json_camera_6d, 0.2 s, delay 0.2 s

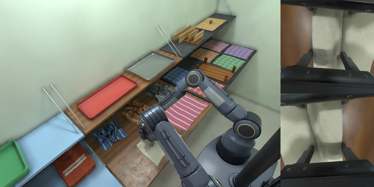R 132 271 1154, 10 72 68, -72 -42 56, 78. L 53 333 1100, 10 72 69, 71 43 -55, 81. Base. Camera 1013, -10 -72 -69
{"right": {"position": [0.132, 0.271, 1.154], "rotation": [-0.691, 0.546, -0.473, -0.715, -0.423, 0.556], "gripper": 0.078}, "left": {"position": [0.053, 0.333, 1.100], "rotation": [0.692, -0.548, 0.471, 0.715, 0.428, -0.553], "gripper": 0.081}, "base": [0.000, 0.000, 0.000]}

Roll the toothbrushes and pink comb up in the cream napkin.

{"right": {"position": [0.135, 0.273, 1.152], "rotation": [-0.691, 0.546, -0.474, -0.715, -0.422, 0.557], "gripper": 0.068}, "left": {"position": [0.057, 0.334, 1.097], "rotation": [0.692, -0.548, 0.471, 0.715, 0.428, -0.553], "gripper": 0.071}, "base": [0.000, 0.000, 0.000]}
